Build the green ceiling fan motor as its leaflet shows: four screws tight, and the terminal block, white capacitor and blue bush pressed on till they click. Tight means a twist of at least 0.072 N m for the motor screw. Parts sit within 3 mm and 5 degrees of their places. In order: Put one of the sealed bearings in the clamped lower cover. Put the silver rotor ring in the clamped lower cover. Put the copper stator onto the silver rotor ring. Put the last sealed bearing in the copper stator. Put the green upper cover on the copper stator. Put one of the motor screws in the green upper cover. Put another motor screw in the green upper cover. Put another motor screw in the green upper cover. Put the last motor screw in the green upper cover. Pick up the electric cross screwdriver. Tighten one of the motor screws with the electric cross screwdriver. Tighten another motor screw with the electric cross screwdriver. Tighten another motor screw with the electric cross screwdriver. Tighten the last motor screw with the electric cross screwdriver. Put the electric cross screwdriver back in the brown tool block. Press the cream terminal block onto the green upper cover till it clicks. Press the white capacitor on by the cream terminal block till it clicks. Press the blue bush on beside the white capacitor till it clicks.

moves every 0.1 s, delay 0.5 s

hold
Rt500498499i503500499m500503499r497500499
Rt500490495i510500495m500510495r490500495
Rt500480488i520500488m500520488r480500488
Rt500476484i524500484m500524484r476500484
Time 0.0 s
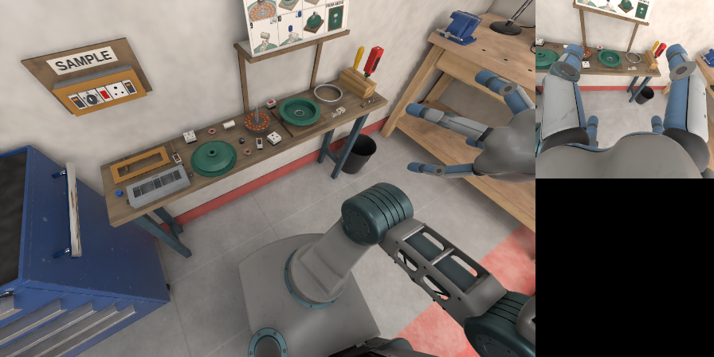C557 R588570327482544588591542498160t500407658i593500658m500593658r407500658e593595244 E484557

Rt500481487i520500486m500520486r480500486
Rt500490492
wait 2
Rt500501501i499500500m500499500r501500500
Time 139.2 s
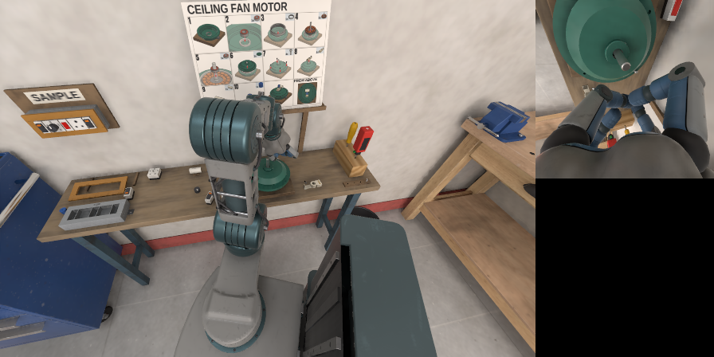C548 R514637409516591539542458580000t500510644i520500624m500524657r479500624e485548321 E422548

R558502493500495500500
R557504495500495500500
R557505496500495499500
R558505497500496499500
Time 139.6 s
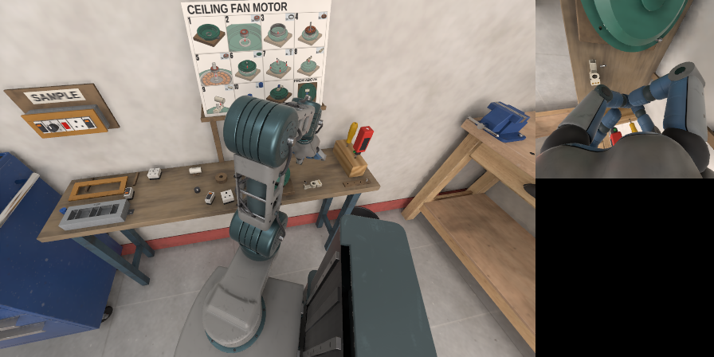C548 R538638406511591540536458584000t500510644i520500624m500524657r479500624e498548321 E422548

R558505497500496499500
R557505498500496499500
R557506499500496498500
R557506499500496498500
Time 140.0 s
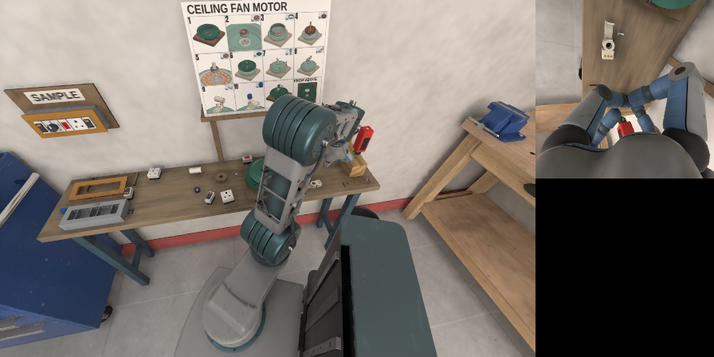C548 R562639403508591541529459586000t500510644i520500624m500524657r479500624e514550325 E422548

R555511499500496498500
R548521499500496498500
R536531500501497499500
R520533501501497499500
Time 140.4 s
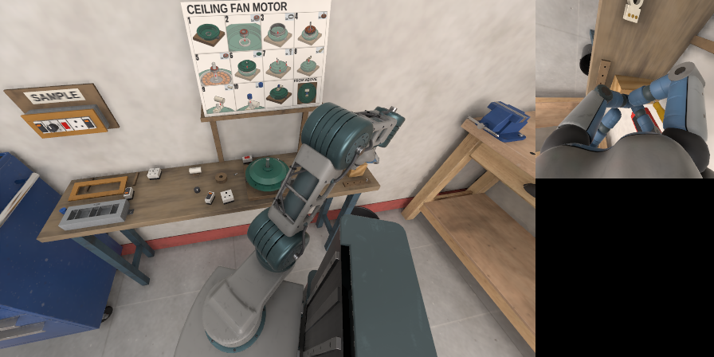C548 R586641402507591540523459588000t500510644i520500624m500524657r479500624e531556329 E422548

R507529501
R501520501500499498500
R499512500
R499506500
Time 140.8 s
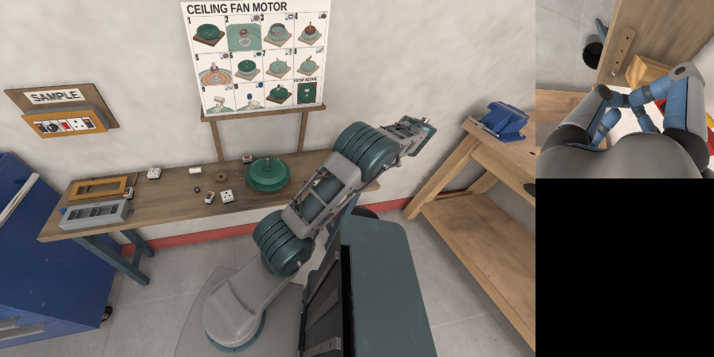C548 R607648402506592540517460590000t500510644i520500624m500524657r479500624e549568332 E422548

hold
hold
hold
hold
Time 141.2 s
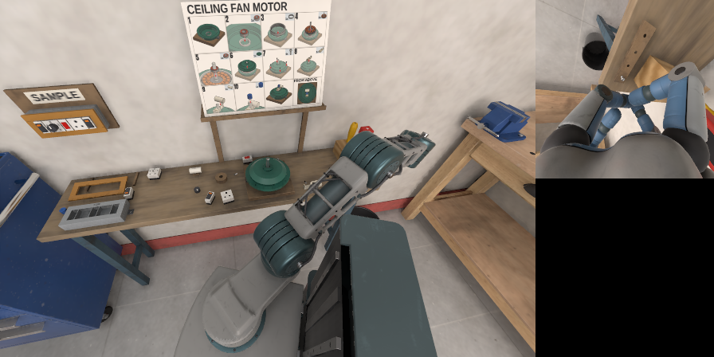C548 R611659402506591540514460590000t500510644i520500624m500524657r479500624e555575334 E422548

Rm500503499
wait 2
Rm500504500
Rm500505501
Rm500505501
Rm500505501
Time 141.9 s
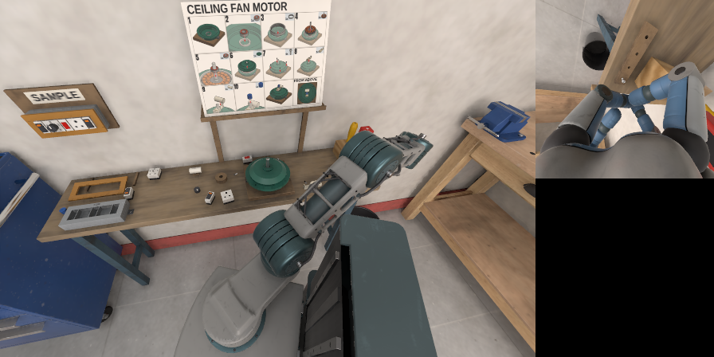C548 R611660402506591540514459590000t500510644i520500624m500525657r479500624e555575334 E422548

Rm500505500
Rm500505500
Rm500505500
hold
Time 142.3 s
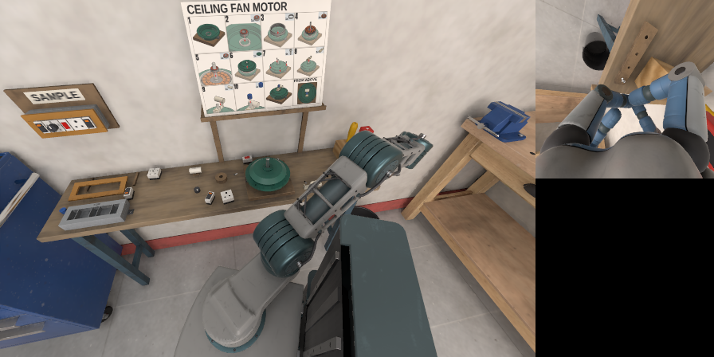C548 R611659402506591540514459590001t500510644i520500624m500530657r479500624e555575334 E422548

Rm500503500
hold
R500504499
R500513498
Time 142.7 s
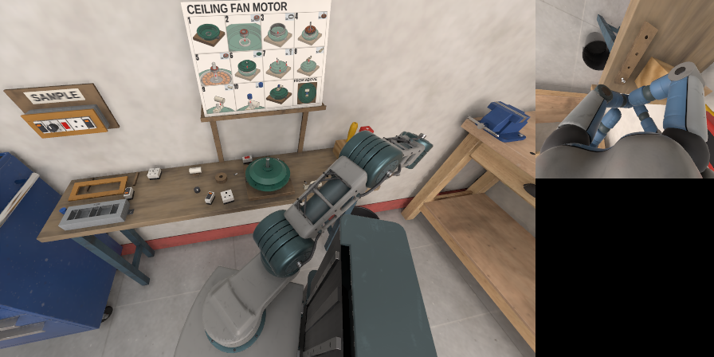C548 R611659402506591540514459590007t500510644i520500624m500536657r479500624e555575334 E422548

R499520498
R499523498
R500522498
R500519498
R500514500
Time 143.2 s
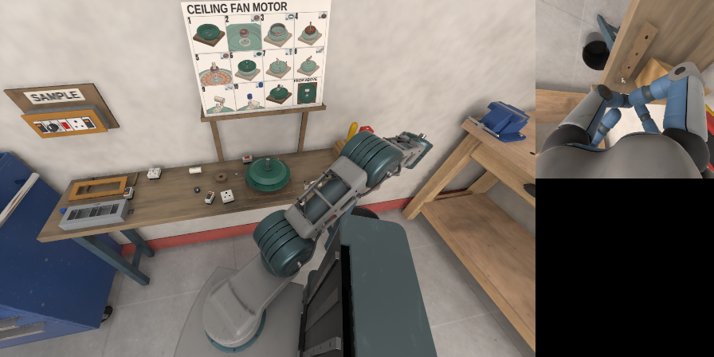C548 R611660402506591540514459590010t500510644i520500624m500539657r479500624e555575334 E422548

R500508503
hold
R500500502
R500500500
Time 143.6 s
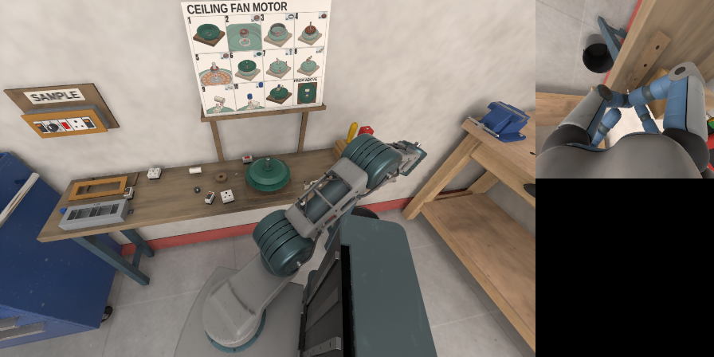C548 R610669401506591540514459590010t500510644i520500624m500539657r479500624e556578335 E422548

hold
hold
Rm500497501
hold
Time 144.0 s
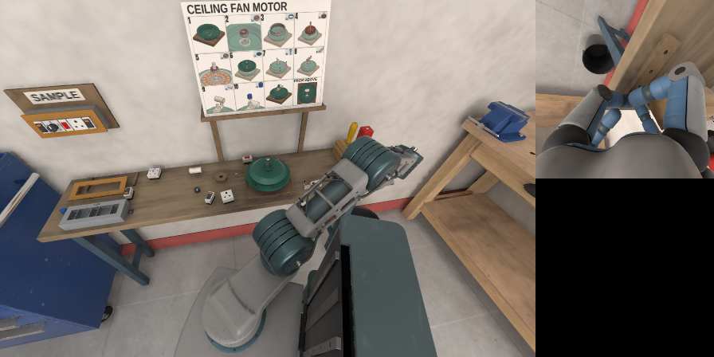C548 R610673402506591540514459590010t500510644i520500624m500539657r479500624e557580336 E422548

Rm500497501
Rm500497501
Rm500497501
Rm500497501
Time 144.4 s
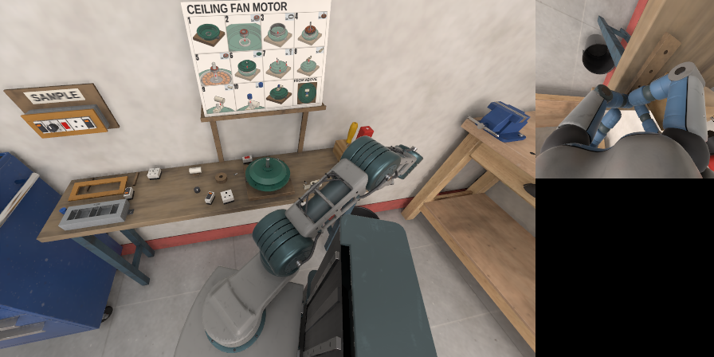C548 R610673402506591540514459590010t500510644i520500624m500539657r479500624e557580336 E422548

Rm500496500
Rm500495499
Rm500494499
hold
Rm500495499
Rm500495499
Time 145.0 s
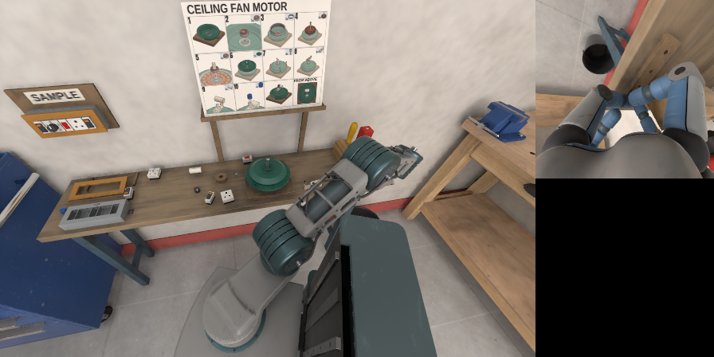C548 R611673402506591540514459590005t500510644i520500624m500534659r479500624e557580336 E422548

Rm500494499
R500499500
R500498500t500501500m500493498
R500497500m500492497
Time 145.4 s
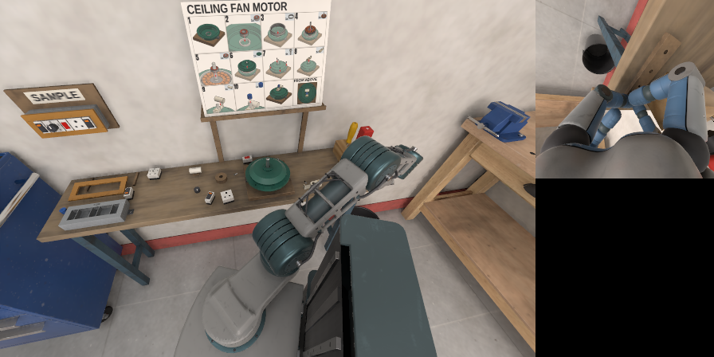C548 R611673402506591540514459590002t500510644i520500624m500531659r479500624e557580336 E422548

R500496500
hold
Rt500501498m500495499
Rt500502497m500493498
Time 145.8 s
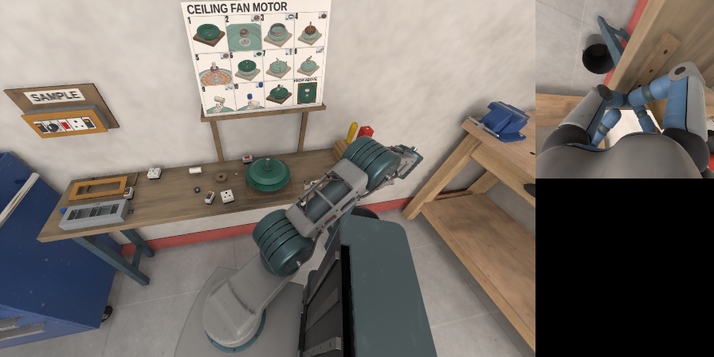C548 R611673402506591540514459590001t500510644i520500624m500529659r479500624e557580336 E422548

Rt500503496
Rt500504496m500492497
Rt500505496
hold
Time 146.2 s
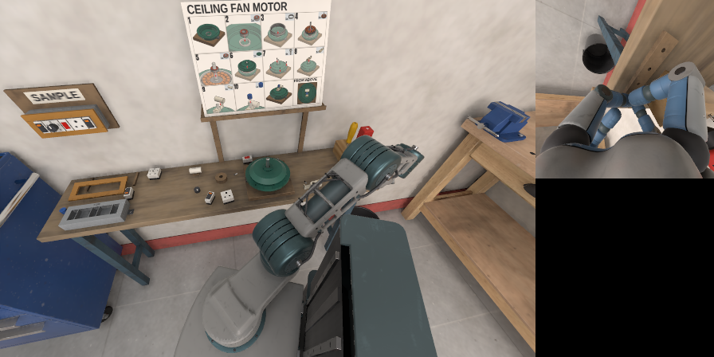C548 R611672402506591540514459590000t500509645i520500624m500528658r479500624e557580336 E422548

R500498500
R500493500e502496496
R500485500
R500475499
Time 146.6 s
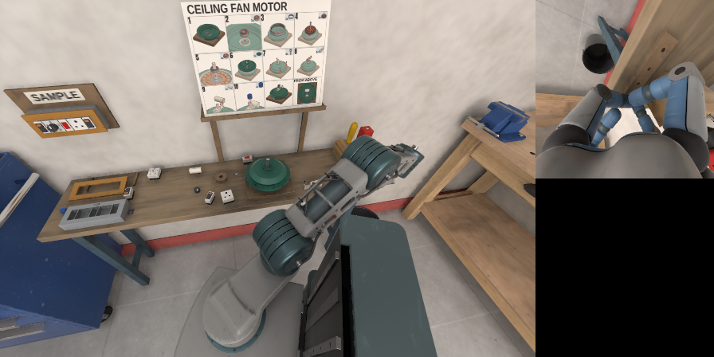C548 R611672402506591540514459590000t500509644i520500624m500528659r479500624e557580336 E422548

R498467500500501501500
R496460501501502501500
R492459500501503501500
R475465501500503501500
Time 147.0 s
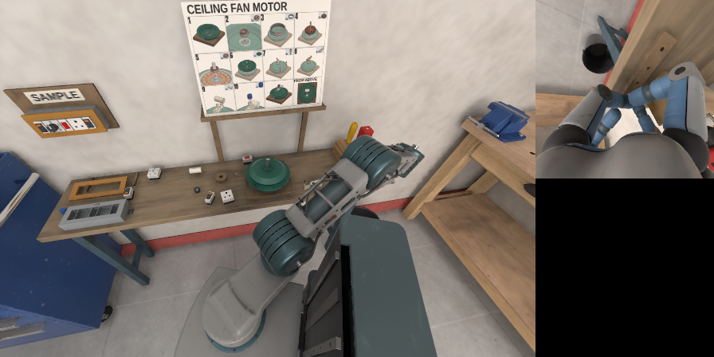C548 R611671402506591540514459590000t500511643i520500624m500529659r479500624e557579335 E422548

R459474502500503502500
R449483502501504502500
R447489501501504502500
R445492501500504501500
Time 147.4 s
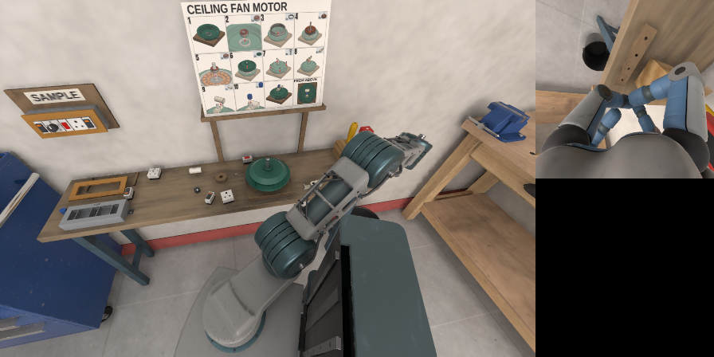C548 R610658402507591541516459590000t500511643i520500624m500529659r479500624e554574333 E422548

R444493502500504501500
R444493502500504502500
R446493502500504502500e463487490
R446493503500504501500e464489490
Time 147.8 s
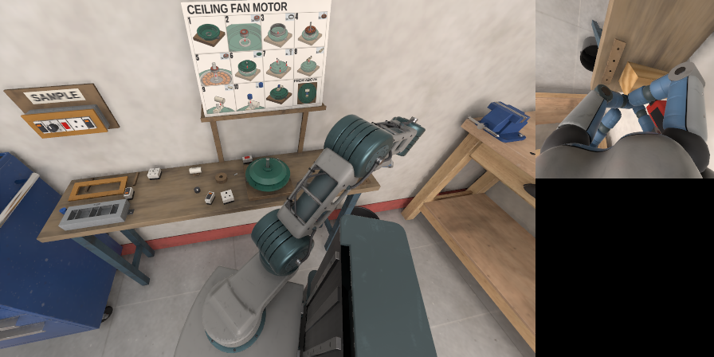C548 R596646402507591541521458588000t500511643i520500624m500529659r479500624e542562331 E422548

R445494504499504501500
R444495506499504501500
R444496507499504500500
R445496507499505500500
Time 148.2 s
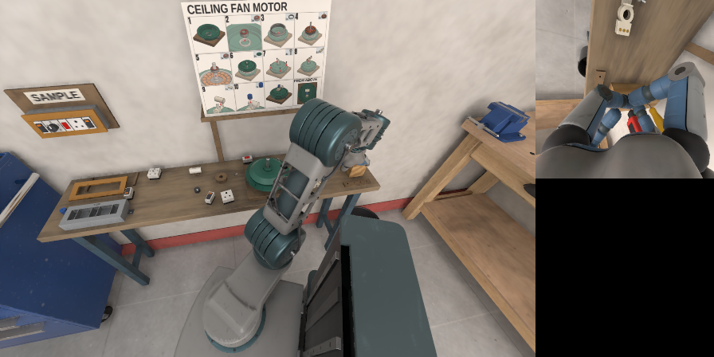C548 R573643403508590542527457586000t500511643i520500624m500529659r479500624e524554328 E422548

R445496507499505500500
R445497509499505500500
R445498510499506499500
R445498511499506499500
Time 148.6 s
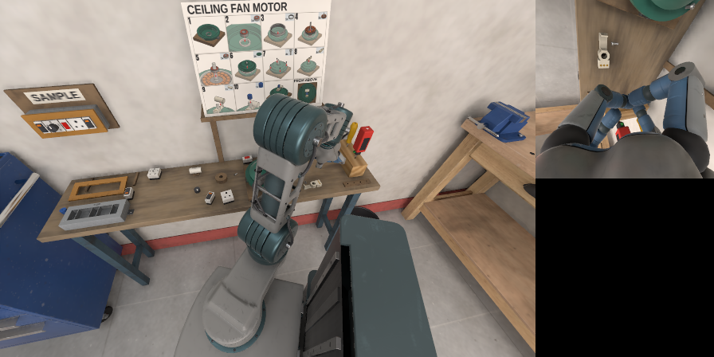C548 R550640405510590542533458584000t500511643i520500624m500529659r479500624e508549324 E422548

R445498511499506499500
R446498511498506499500e477501508
R445499512498505499500
R445501512499505499500
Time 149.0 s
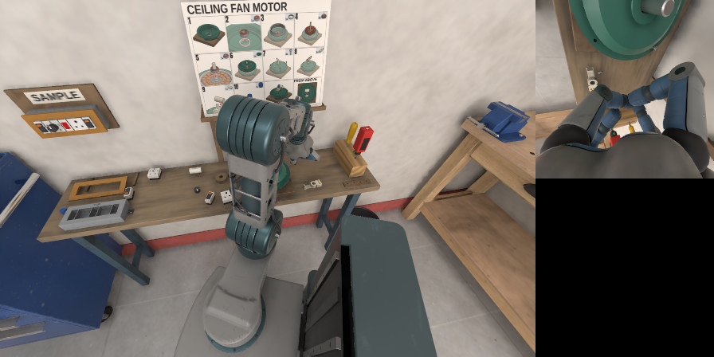C548 R527639408513591540539458582000t500511643i520500624m500529659r479500624e493548322 E422548

R447505511499506498500
R456518509499505498500
R468531507499503499500
R484534503
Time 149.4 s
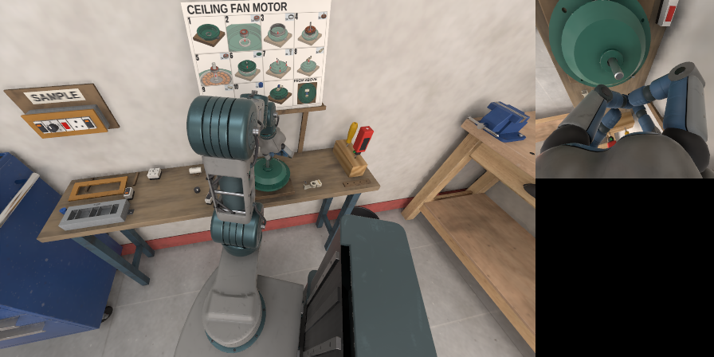C548 R504638412518591537546459579000t500511643i520500624m500529659r479500624e482548323 E422548

R494529501
R500520499
R500513500
R500506500
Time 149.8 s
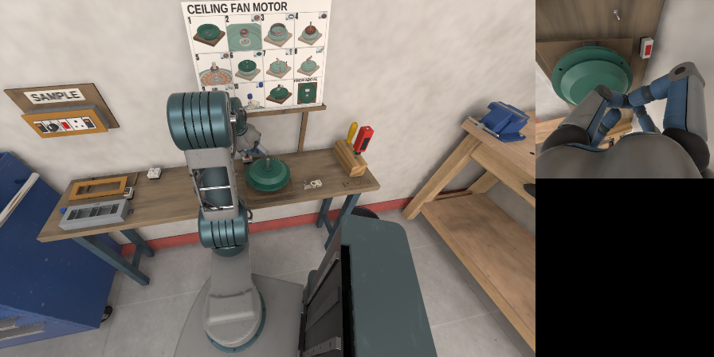C548 R483641417522591534551459576000t500511643i520500624m500529659r479500624e472549331 E422548

hold
hold
hold
hold
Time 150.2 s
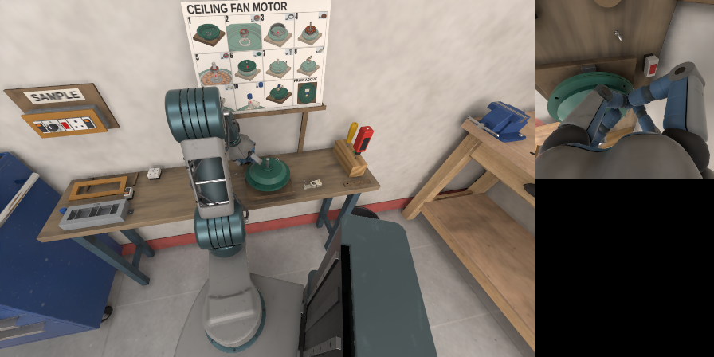C548 R479653417523591533552460575000t500511643i520500624m500529659r479500624e468552338 E422548

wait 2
R502504499
R503508499
R503509499
R501506500
R501504500
R500503500
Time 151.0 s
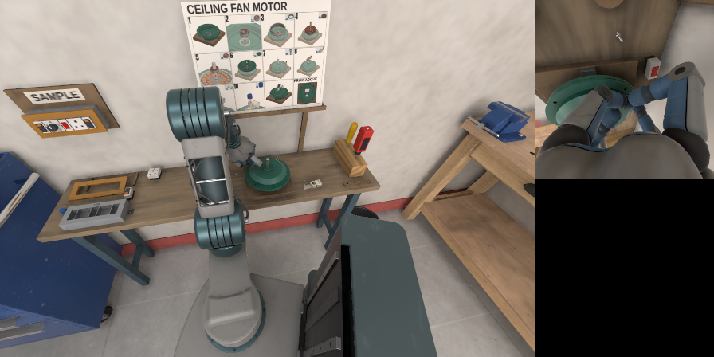C548 R479655418523591533551459576000t500511643i520500624m500529659r479500624e468552339 E422548

R500503499
hold
R500502500
hold
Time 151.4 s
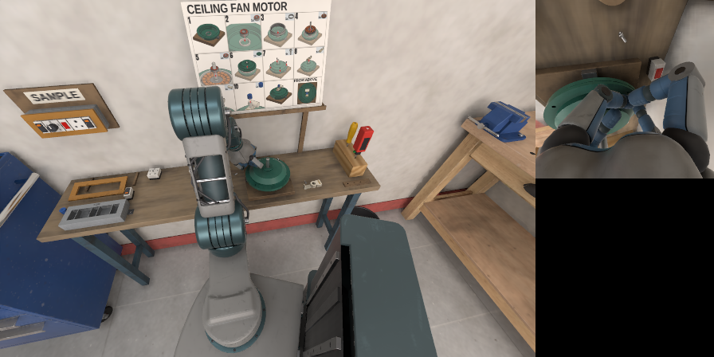C548 R480658417523591533551460576000t500511643i520500624m500529659r479500624e468552341 E422548

hold
hold
hold
R500501499
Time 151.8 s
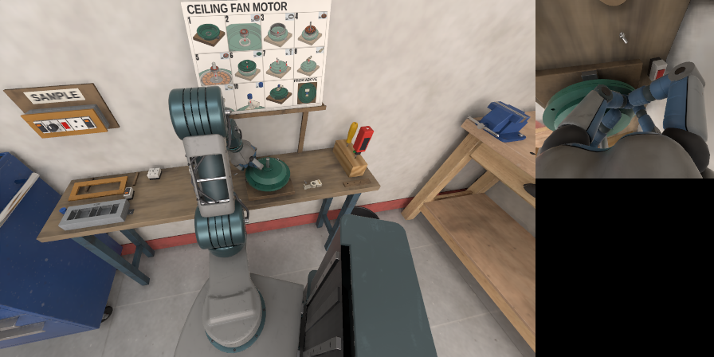C548 R480659417523591533551459576000t500511643i520500624m500529659r479500624e468553341 E422548

hold
R499502500
R499502500
hold
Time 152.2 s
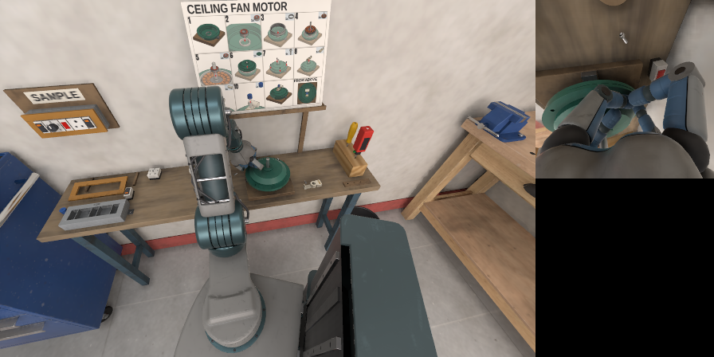C548 R480659417523591533551459576000t500511643i520500624m500529659r479500624e468553342 E422548

hold
hold
Rt500498502m500503499
Rt500498504
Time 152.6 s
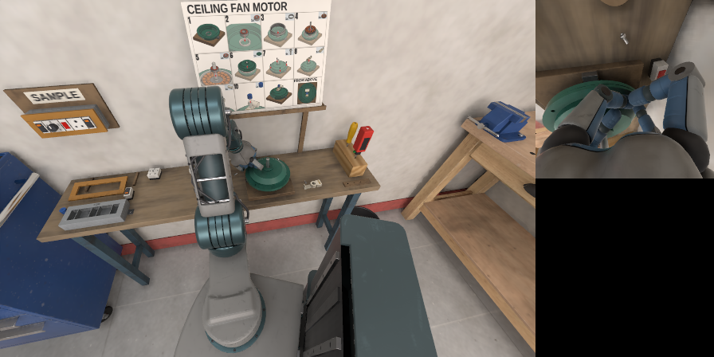C548 R480660417523591533551460576000t500511643i520500624m500529659r479500624e468553342 E422548

Rt500497504m500503499
Rt500499502m500504500
Rt500501499m500506501
Rt500502498
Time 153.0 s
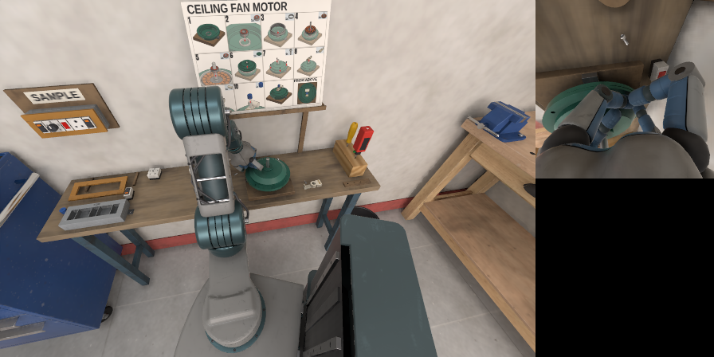C548 R480660417523591533551460576000t500511643i520500624m500529659r479500624e468553342 E422548

hold
hold
Rt500500499
Rt500500498
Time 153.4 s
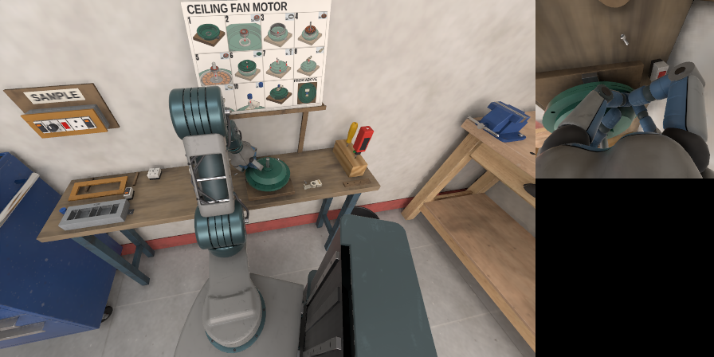C548 R480660417523591533551460576006t500508647i520500624m500533658r479500624e468553342 E422548

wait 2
R499493499t500500501
R499485498
R498476498500499500500m500501500
R497473499500496499500m500501499
